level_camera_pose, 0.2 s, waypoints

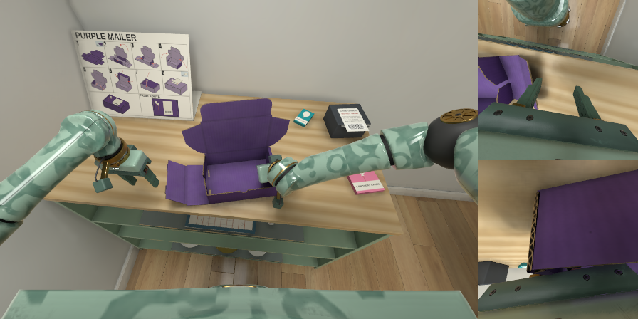R 107 575 372, -2 78 63, -98 9 -15, 22. L -270 513 283, 14 99 -1, -98 14 16, 62. Base. Head 0 55. Camera 1399, 0 82 57, 100 0 0
R527644343498578563402509485022 L432628321514599499402514516062 B500500500 E500500

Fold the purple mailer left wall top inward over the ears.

R527646343498576565401510486022 L433635323515599501401515500062 E501500
